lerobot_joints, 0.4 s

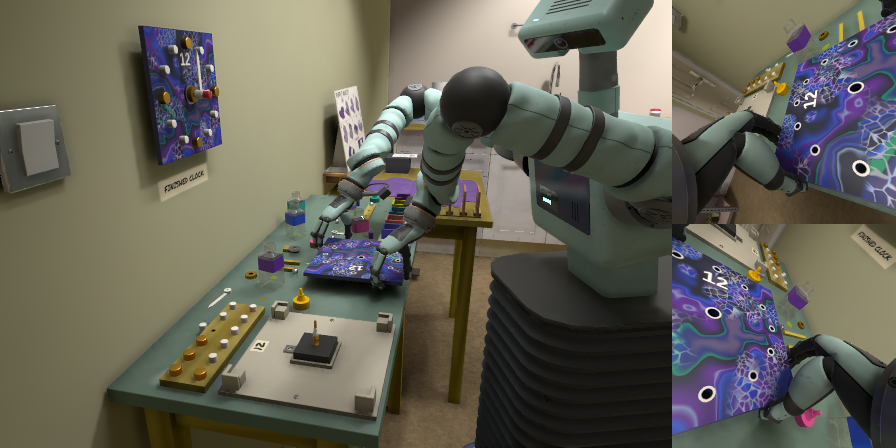R joints 103 75 -105 115 -129 40 -137, 537 -199 26, 0 0 -100, 89 45 0, 63, tips 9 1 104, 16 79 105, 3 74 105. L joints 125 24 -109 112 104 -94 172, 438 -5 26, 0 0 -100, -89 -46 0, 57, tips 8 -5 105, 16 -77 105, 3 -71 105. Torso joints 186. Base. Camera 608 793 430, -7 -94 -34, -100 8 -1
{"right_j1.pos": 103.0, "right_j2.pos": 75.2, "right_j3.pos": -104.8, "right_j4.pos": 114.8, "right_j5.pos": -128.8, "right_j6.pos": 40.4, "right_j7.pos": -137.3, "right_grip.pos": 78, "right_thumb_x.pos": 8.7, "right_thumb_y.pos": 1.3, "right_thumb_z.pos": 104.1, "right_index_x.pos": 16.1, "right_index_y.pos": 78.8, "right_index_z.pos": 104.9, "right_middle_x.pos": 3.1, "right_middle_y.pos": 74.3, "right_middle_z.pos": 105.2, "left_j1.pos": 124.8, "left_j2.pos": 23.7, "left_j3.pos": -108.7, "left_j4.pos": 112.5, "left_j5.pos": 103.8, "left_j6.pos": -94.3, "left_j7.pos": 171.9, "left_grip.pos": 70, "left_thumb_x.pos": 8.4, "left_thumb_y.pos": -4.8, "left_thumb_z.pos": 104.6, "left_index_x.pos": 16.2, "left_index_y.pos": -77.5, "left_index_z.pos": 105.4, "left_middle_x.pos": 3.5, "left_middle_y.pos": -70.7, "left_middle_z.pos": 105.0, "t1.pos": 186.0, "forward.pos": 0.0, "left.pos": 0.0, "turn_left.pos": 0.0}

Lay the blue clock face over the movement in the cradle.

{"right_j1.pos": 104.7, "right_j2.pos": 75.6, "right_j3.pos": -104.2, "right_j4.pos": 116.7, "right_j5.pos": -129.4, "right_j6.pos": 43.5, "right_j7.pos": -135.6, "right_grip.pos": 57, "right_thumb_x.pos": 13.9, "right_thumb_y.pos": 7.5, "right_thumb_z.pos": 105.5, "right_index_x.pos": 17.7, "right_index_y.pos": 72.9, "right_index_z.pos": 106.0, "right_middle_x.pos": 3.2, "right_middle_y.pos": 72.4, "right_middle_z.pos": 105.3, "left_j1.pos": 125.6, "left_j2.pos": 26.2, "left_j3.pos": -107.8, "left_j4.pos": 113.9, "left_j5.pos": 103.6, "left_j6.pos": -94.1, "left_j7.pos": 168.9, "left_grip.pos": 51, "left_thumb_x.pos": 14.9, "left_thumb_y.pos": -11.0, "left_thumb_z.pos": 104.6, "left_index_x.pos": 17.1, "left_index_y.pos": -70.1, "left_index_z.pos": 105.3, "left_middle_x.pos": 3.5, "left_middle_y.pos": -72.0, "left_middle_z.pos": 104.5, "t1.pos": 186.1, "forward.pos": 0.1, "left.pos": 0.0, "turn_left.pos": 0.0}
